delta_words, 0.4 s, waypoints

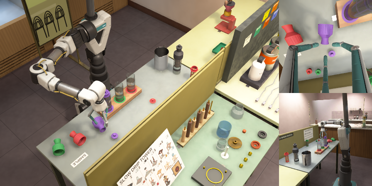R -238 1437 1096, 0 100 1, 100 0 7, 55, tips 0 -34 199, 29 17 199, -29 17 200. Base. Camera 1546, -1 73 68, 100 1 0

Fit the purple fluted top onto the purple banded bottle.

R down 22 near 6 tipnear 1 cw 2 close 1t500500500i500500500m500500500 B500500500
